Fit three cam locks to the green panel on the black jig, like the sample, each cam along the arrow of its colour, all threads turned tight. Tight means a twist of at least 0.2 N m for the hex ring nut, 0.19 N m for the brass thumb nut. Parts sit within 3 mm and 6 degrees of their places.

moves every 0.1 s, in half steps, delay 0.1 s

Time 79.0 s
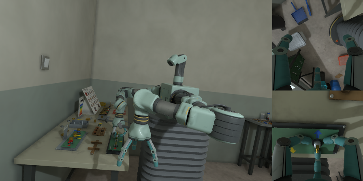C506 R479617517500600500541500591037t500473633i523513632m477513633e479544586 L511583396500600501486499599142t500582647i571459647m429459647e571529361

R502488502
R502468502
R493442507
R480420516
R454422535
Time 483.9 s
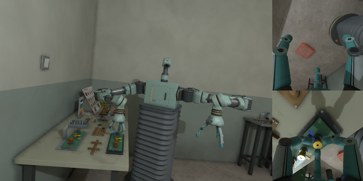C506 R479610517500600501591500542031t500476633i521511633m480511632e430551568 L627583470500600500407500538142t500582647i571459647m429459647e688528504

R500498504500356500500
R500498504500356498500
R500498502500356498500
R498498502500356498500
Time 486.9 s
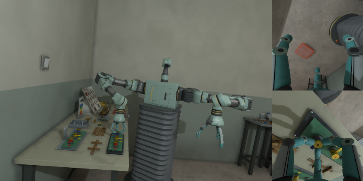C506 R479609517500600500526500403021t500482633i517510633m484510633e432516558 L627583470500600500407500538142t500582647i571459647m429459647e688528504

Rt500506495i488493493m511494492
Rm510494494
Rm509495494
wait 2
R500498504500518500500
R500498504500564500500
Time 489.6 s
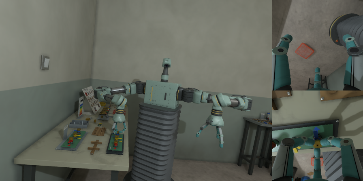C506 R479610517500600500571500570019t500482632i515509632m484508631e430550568 L627583470500600500407499538142t500582647i571459647m429459647e688528504

R500500504500646500500
R500500504500646500500
R500500504500644500500
R500500504500644500500i487492491
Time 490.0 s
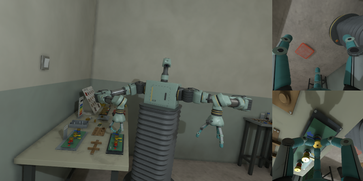C506 R479610517500600500600500499019t500482632i515509632m484508631e431556569 L627583470500600500407499538142t500582647i571459647m429459647e688528504

R500500504500644500500
R500500504500646500500
R500500504500626500500
R500500504500582500500
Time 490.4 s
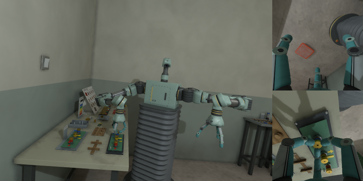C506 R479610517500600500563500422019t500483631i515509632m484508631e434564570 L627583470500600500407499538142t500582647i571459647m429459647e688528504

hold
hold
hold
Rt500508495i489492493m513494492
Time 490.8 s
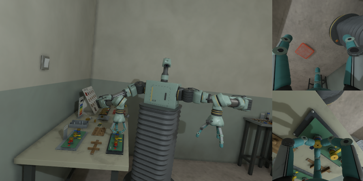C506 R479610517500600500530500405019t500483631i515509632m484508631e435567570 L627583470500600500407499538142t500582647i571459647m429459647e688528504

Rt500503498i495497497m506497497
Rt500499500i501500500m499500500
Rt500498500i502501500m498501500
Rt500497500i502501500m498501500
Rt500496500i503502500m497502500
hold
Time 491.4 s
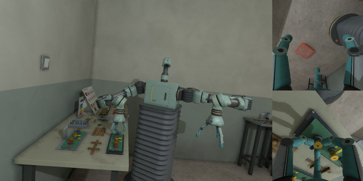C506 R479610517500600500531500405024t500480632i517510632m482509632e435567570 L626583470500600500407500538142t500582647i571459647m429459647e688528504

Ri502501500
R498496500500496500500
R498496500500460500500t500499501i501500500
R500496500500412500500m500501500e485462492
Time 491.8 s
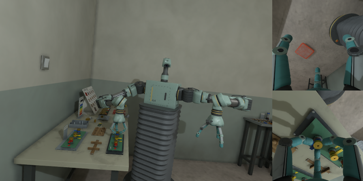C506 R479610517500600500533500405029t500478632i519512632m480511632e435567570 L627583470500600500407499538142t500582647i571459647m429459647e688528504

R500496502500372500500i501500500
R500496504500358500500
R500496504500356498500
R500498504500356498500
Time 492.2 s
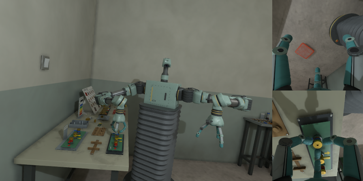C506 R479610517500600500588500453030t500477633i520512632m480511632e432560569 L627583470500600500407500538142t500582647i571459647m429459647e688528504

R498498502500356498500
R500498502500356500500
R500498502500356500500
R500498502500356500500
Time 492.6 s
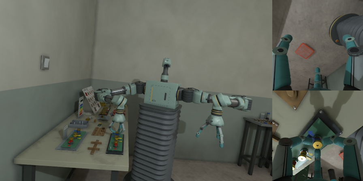C506 R479610517500600501592500538030t500477633i520512632m480511632e430552568 L626583470500600500407500538142t500582647i571459647m429459647e688528504

R500498502500354498500
R500496502500354498500
R500496502500356500500
R498496502498356500500
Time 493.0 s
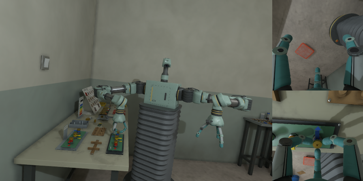C506 R479610517500600501528499596030t500477633i520512632m480511632e429544566 L627583470500600500407500538142t500582647i571459647m429459647e688528504

R500498502500356500500
R500498502500354498500
R500498502500356500500
R500498502500360498500
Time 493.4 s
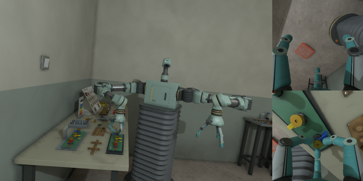C506 R479610517500600500443499582030t500477633i520512632m480511632e429537564 L627583470500600500407500538142t500582647i571459647m429459647e688528504

R500498504500360500500
R500498504500358500500
R498498504500356500500
R498498502500356498500
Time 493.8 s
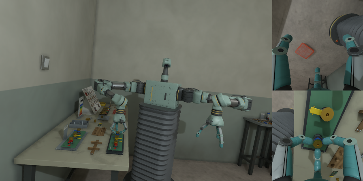C506 R479610517499600500401499510030t500477633i520512632m480511632e429530563 L627583470500600500407500538142t500582647i571459647m429459647e688528504

R500498502500356498500
R500498502500356500500
R500496502500354500500
R500496502500354500500
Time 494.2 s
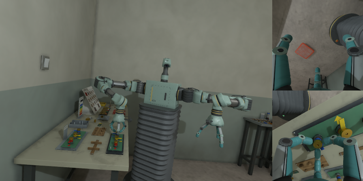C506 R479610517500600500429500429030t500477633i520512632m480511632e430524561 L627583470500600500407500538142t500582647i571459647m429459647e688528504

R500498502500354498500
R500498502500356500500
R498498502500390500500
R500498502500438500500
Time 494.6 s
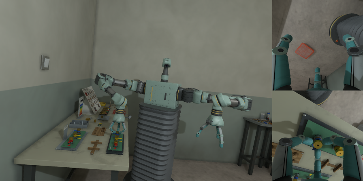C506 R479610517500600500510500401030t500477633i520512632m480511632e432518558 L627583470500600500407500538142t500582647i571459647m429459647e688528504

hold
hold
hold
Rt500505500i496498500m504498500
hold
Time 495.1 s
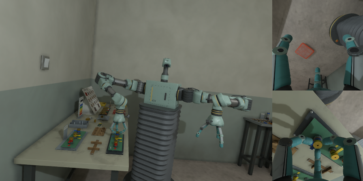C506 R479610517500600500527500404030t500477633i520512632m480511632e433516558 L627583470500600500407500538142t500582647i571459647m429459647e688528504

Rt500505500i496498500
R498498502t500504500i496497500m504498500
Rt500498500i496497500m499500500
Rt500501498i497498498m503498498
R500498502t500505496i492495494m508495495
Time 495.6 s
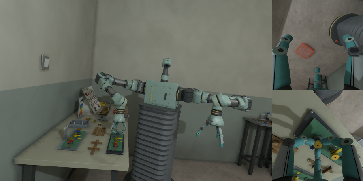C506 R479610517500600500527500404022t500481633i516509633m483510633e433516558 L627583470500600500407499538142t500582647i571459647m429459647e688528504

Rt500508495i489494492m511494493
Rt500507496
Rm509495494
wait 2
R498498502500516500500i490495494
R498498502500560500500
R498498502498606500500
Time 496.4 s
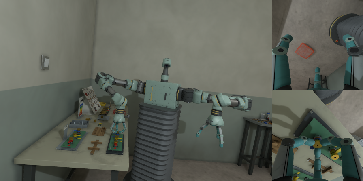C506 R479610517500600500525500403019t500482632i515508632m485509632e433516557 L627583470500600500407499538142t500582647i571459647m429459647e688528504

R500498502498636500500t500507496i489494493m510494493
R500498504498644500500t500506496i490495493
R500498504500644500500t500508495i488494492m511494492
R500498504500644500500t500509495i487493491m513493491
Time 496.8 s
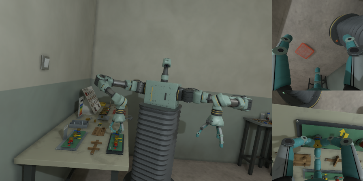C506 R479610517500600500455500411019t500482632i515508632m485509632e431521560 L627583470500600500407500538142t500582647i571459647m429459647e688528504

R500498502500644500500t500509494i486493490m513492490
R500498504500646500500
R500498504500646500500
R500498504500646500500m514493490
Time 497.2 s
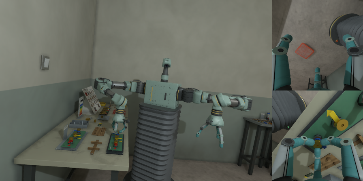C506 R479610517500600500402500479019t500482631i515508632m484509632e429528562 L627583470500600500407499538142t500582647i571459647m429459647e688528504

R500498504500646500500
R500498504500644502500
R500498504500644502500
R500498502500644502500
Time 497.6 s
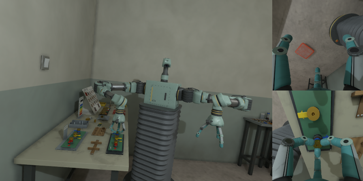C506 R479610517500600500422500563019t500482631i515508632m485509632e429535564 L627583470500600500407499538142t500582647i571459647m429459647e688528504

R500498502498646500500
R500498502498646500500
R500498502498646500500
R500498502500644500500
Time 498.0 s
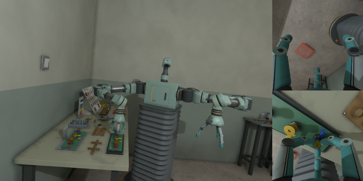C506 R479610517500600500511500599019t500482631i515508632m485509631e429544566 L627583470500600500407500538142t500582647i571459647m429459647e688528504

R500498502500644500500
R500498502500644500500
R500498502500646500500
R500498502500646500500
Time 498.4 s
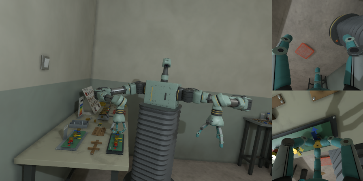C506 R479610517500600500577500563019t500483631i515509632m485509632e430550568 L627583470500600500407499538142t500582647i571459647m429459647e688528504

R500498502500646500500
R500500502500644500500
R500498502500644500500
R500498502500644500500
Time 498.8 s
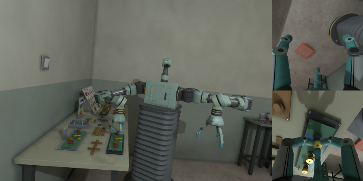C506 R479610517500600500598500479019t500482631i515509632m485509631e431558569 L627583470500600500407499538142t500582647i571459647m429459647e688528504

R500500502500646500500
R498500502500630500500
R498500502500586500500
hold
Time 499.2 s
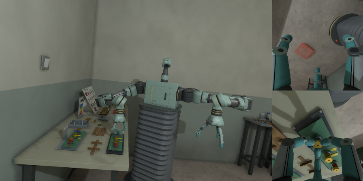C506 R479610517500600500547500412019t500482631i515509632m485509631e434566570 L627583470500600500407499538142t500582647i571459647m429459647e688528504

Rt500508495i489493492m513494491
Rt500509495i487492491m514493490
R498498502500500500500
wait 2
Rt500506497i491495495m510495494
Rt500501499i498499499m503499499
Rt500499500i501500500m499500500
Rt500497500i502501500m498501500
Rt500496500i503502500m497502500
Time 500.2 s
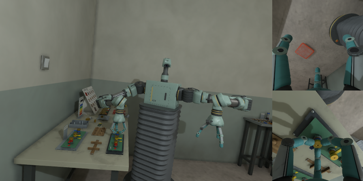C506 R479610517500600500531500405020t500482632i516509633m484509632e435567570 L627583470500600500407499538142t500582647i571459647m429459647e688528504

Rm497502500
hold
Rt500499500i502501500
R502498504500486500500
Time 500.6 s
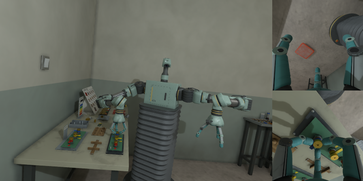C506 R479610517500600500531500405028t500478632i519511633m481511632e435567570 L626583470500600500407500538142t500582647i571459647m429459647e688528504

R500498504500444500500t500499501i501501500m499501501
R500496502500402500500
R500496502500374500500
R500496502500366500500
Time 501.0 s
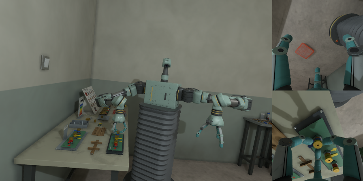C506 R479610517500600500564500423030t500477633i520512633m480512633e434564570 L627583470500600500407500538142t500582647i571459647m429459647e688528504

R500498502500364500500
R500498504500366498500
R500498504500366498500
R500498504500366500500
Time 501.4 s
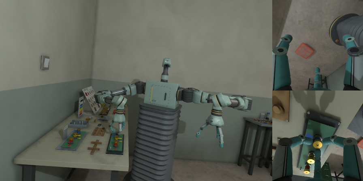C506 R479610517500600500600500495030t500477633i520512633m480512633e431556568 L627583470500600500407500538142t500582647i571459647m429459647e688528504

R500498502500364500500
R500498502500364500500
R500498502500364500500
R500498502500366500500
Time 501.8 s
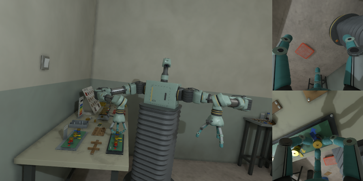C506 R479610517500600501571500571030t500477633i520512633m480512633e430549567 L627583470500600500407500538142t500582647i571459647m429459647e688528504

R500498502500366500500
R500496502500366498500
R498496502500364498500
R500498502500364498500
